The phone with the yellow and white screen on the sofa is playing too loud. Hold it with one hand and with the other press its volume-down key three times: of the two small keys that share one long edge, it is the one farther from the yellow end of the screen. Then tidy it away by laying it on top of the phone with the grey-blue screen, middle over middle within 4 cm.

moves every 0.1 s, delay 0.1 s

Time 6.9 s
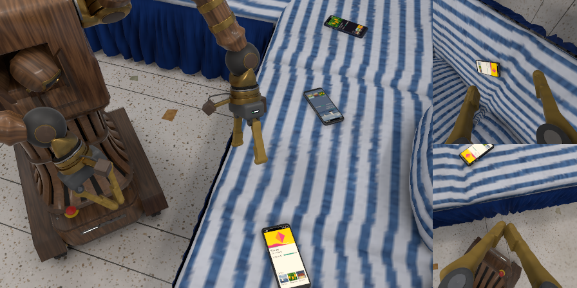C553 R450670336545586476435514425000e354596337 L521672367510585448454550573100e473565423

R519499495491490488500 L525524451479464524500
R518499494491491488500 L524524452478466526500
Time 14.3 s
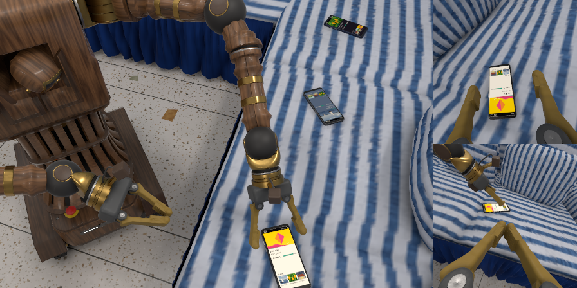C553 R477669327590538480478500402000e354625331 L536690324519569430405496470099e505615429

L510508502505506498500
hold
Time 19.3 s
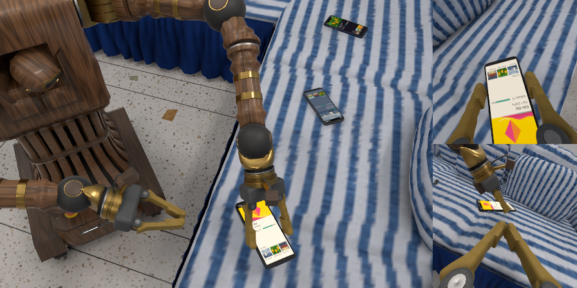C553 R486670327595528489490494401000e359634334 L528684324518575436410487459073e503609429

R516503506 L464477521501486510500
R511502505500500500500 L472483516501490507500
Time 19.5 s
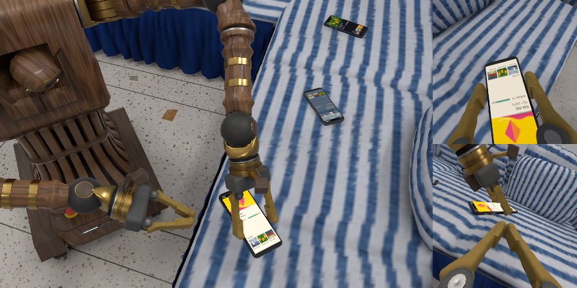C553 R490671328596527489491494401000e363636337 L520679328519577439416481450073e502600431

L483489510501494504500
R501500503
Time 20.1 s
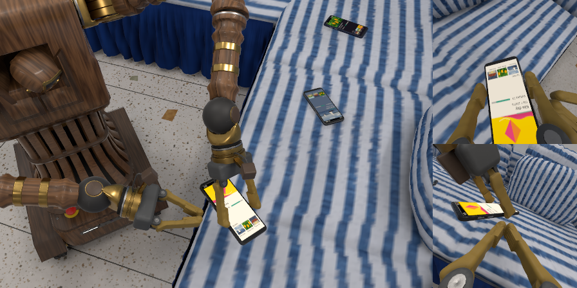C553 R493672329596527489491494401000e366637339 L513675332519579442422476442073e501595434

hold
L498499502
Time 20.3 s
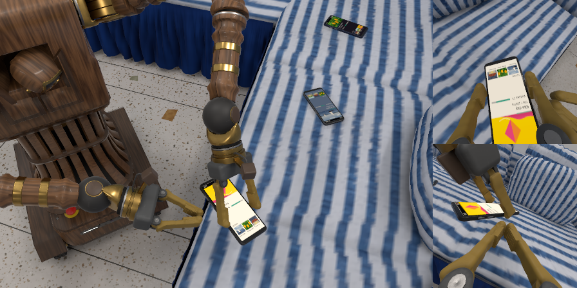C553 R493672329596527489491494401000e366637339 L513675332519579442422476442073e501595434

hold
hold
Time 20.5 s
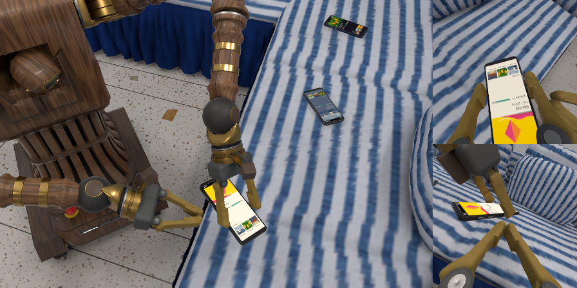C553 R493672329596527489491494401000e366637339 L513675332519579442422476442073e501595434

hold
R506501507500500499500
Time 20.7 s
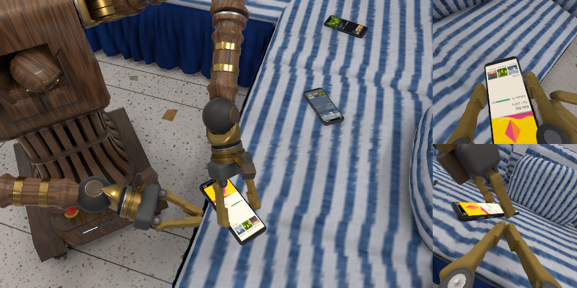C553 R493672329596527489491494401000e366637339 L513675332519579442422476442073e501595434

R513503512500499498500
R516505515
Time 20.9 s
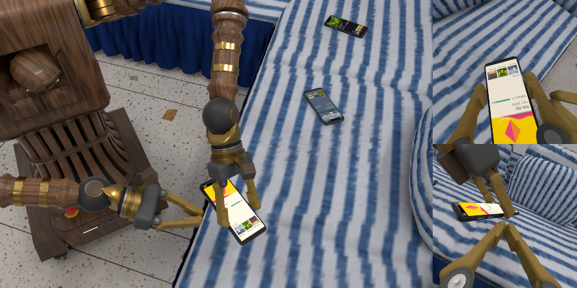C553 R494672329596527489491494401000e367637339 L513675332519579442422476442073e501595434

R513504513
R508501509
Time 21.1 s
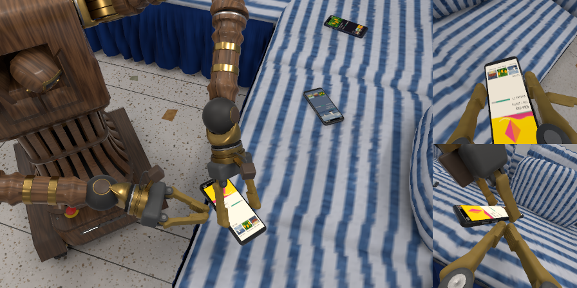C553 R497673332596526490492494401000e370639342 L513675332519579442422476442073e501595434

R502500505
R496498500 L497499501
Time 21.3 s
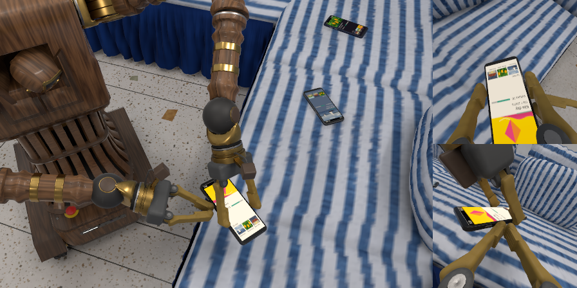C553 R499674333596526490491494401000e372640343 L514675332519579442422476442073e501595434

R492497497
R496498500
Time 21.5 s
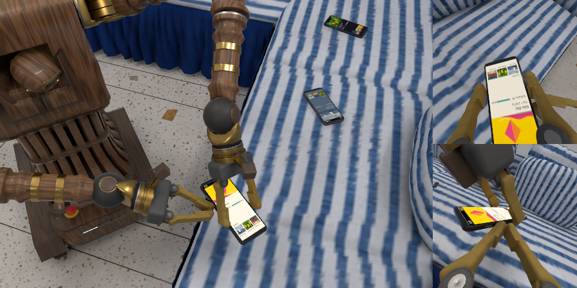C553 R499674333596526490491494401000e372640343 L514675332519579441422476442073e501595434

R503500505
R505501507
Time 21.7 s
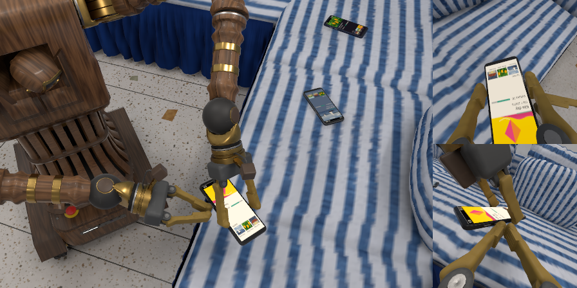C553 R498673332596526490492494401000e371640342 L513675332519579442422476442073e501595434

R502500504
R496498499
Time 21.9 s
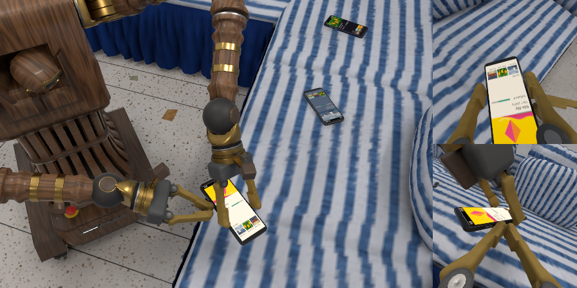C553 R499674333596526490491494401000e372640343 L514675332519579442422476442073e501595434

R491497496
R491497496
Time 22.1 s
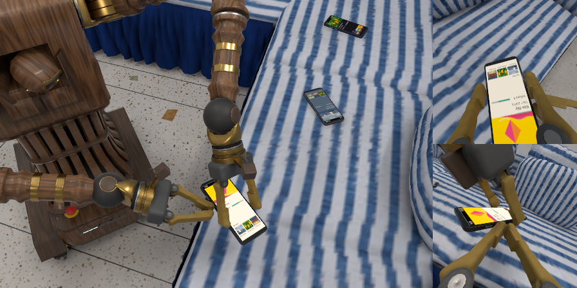C553 R499674333596526490492494401000e372640343 L514675332519579442422476442073e501595434

hold
hold
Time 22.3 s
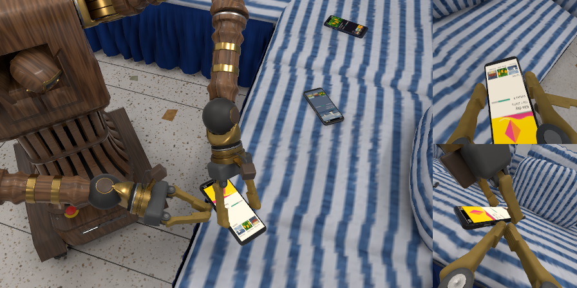C553 R497673332596526490492494401000e370639342 L513675332519579442422476442073e501595434

hold
hold
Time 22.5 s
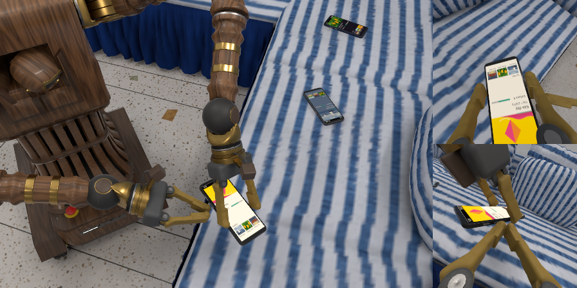C553 R497673332596526490492494401000e370639342 L513675332519579442422476442073e501595434

hold
R498498501
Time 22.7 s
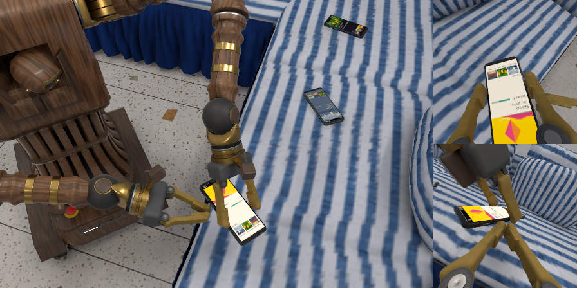C553 R497673332596526490492494401000e370639342 L513675332519579442422476442073e501595434

hold
hold
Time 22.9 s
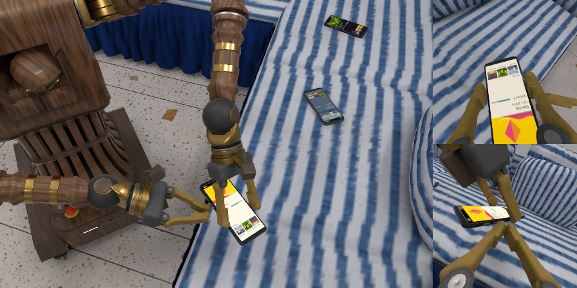C553 R497673332596526490492494401000e370639342 L513675332519579442422476442073e501595434

hold
R501500503
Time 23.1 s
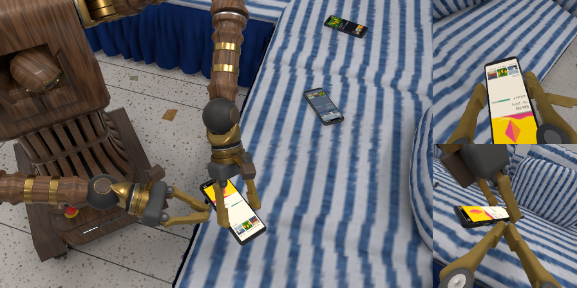C553 R497673332596526490492494401000e370639341 L513675332519579441422476442073e501595434

R503500504
R503501505
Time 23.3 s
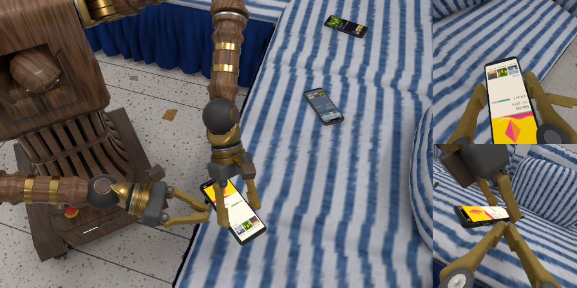C553 R497673332596526490491494401000e370639342 L513675332519579442422476442073e501595434

hold
R500500503
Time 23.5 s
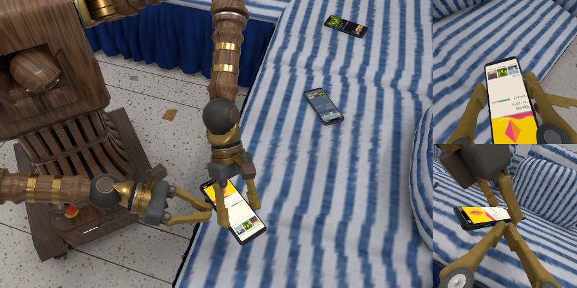C553 R498673333596526490492494401000e371639342 L513675332519579442422476442073e501595434

R500499503
R500499503
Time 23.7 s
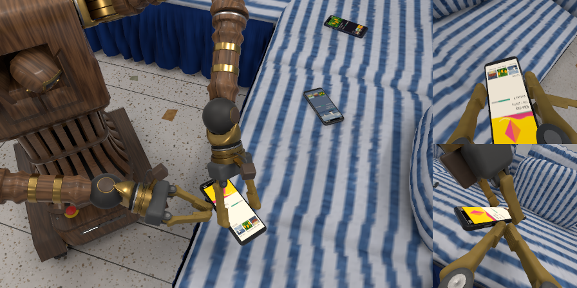C553 R498674333596526490491494401000e371640343 L513675332519579442422476442073e501595434

R500499503
hold
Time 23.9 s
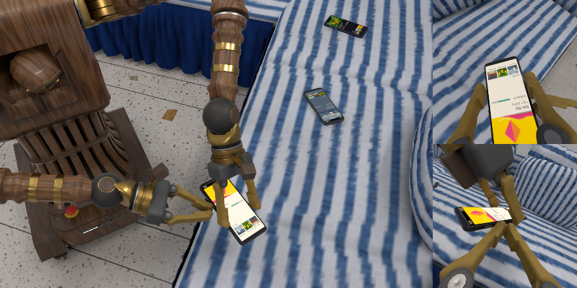C553 R498674333596526490491494401000e371640343 L513675332519579442422476442073e501595434

R500499503
R500500503
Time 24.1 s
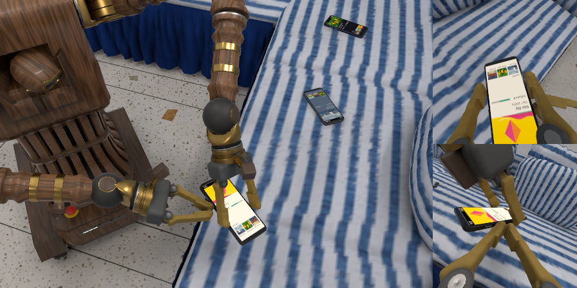C553 R499674333596526490491494401000e371640343 L513675332519579442422476442073e501595434

R501500503
hold
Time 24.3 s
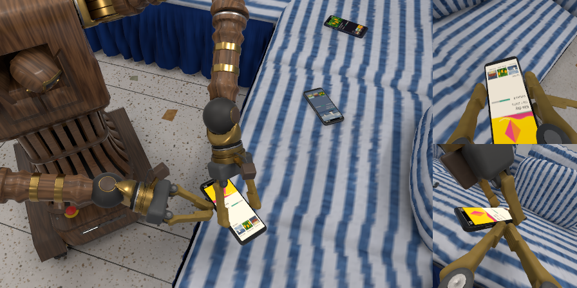C553 R499674333596526490491494401000e372640343 L513675332519579442422476442073e501595434

R500499502
R494497498
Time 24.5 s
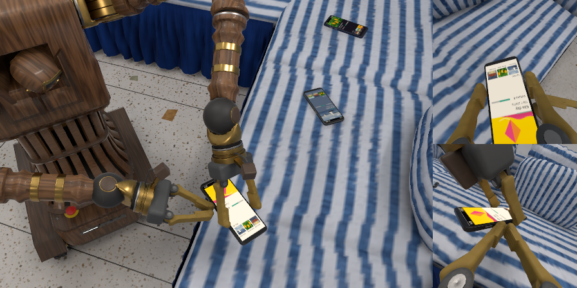C553 R499674333596526490491494401000e372640343 L514675332519579442422476442073e501595434

R488496494
R483494489
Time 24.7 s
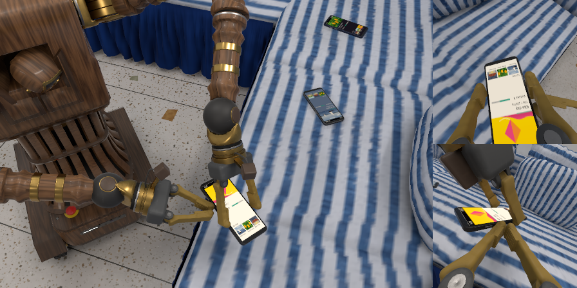C553 R498674333596526490492494401000e371640343 L513675332519579441422476442073e501595434

R482494488
R487495492
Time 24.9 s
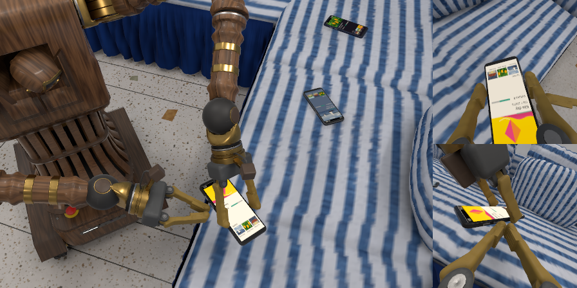C553 R496673331596526490491494401000e369639341 L513675332519579441422476442073e501595434

hold
hold
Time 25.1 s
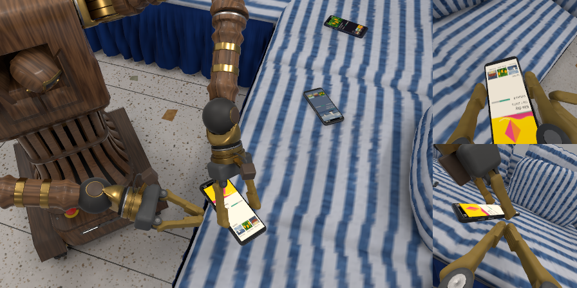C553 R493672329596526490491494401000e366638339 L513675332519579441422476442073e501595434

hold
R488496502 L507500514500501499500
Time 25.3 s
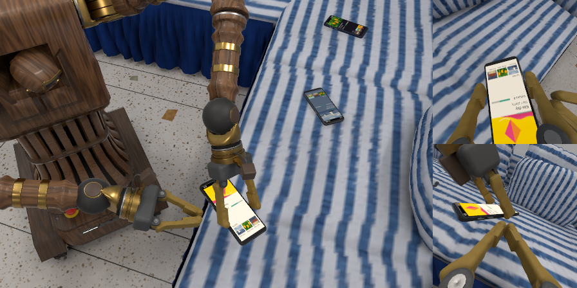C553 R493672329596526490492494401000e366638339 L513675332519579442422476442073e501595434

R477493503 L515502527500502498500
R463489505e469501483 L525504542500503498500
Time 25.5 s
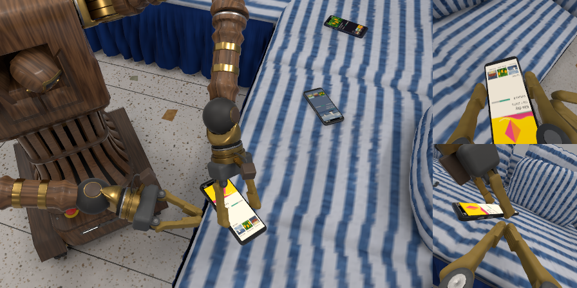C553 R492672329596526490492494401000e365638338 L514675333519579442422476442073e501595435

R457488506 L531506550500504497500
R459488505 L534506554500504496500
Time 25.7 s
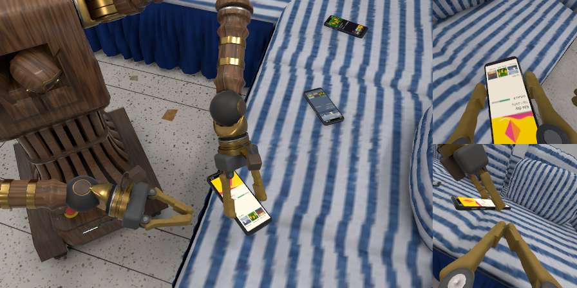C553 R486670330596526490491494401000e359637335 L518676339519578441421477444073e504596441

R468490504 L534506555500504496500
R482494503 L535506555500504496500
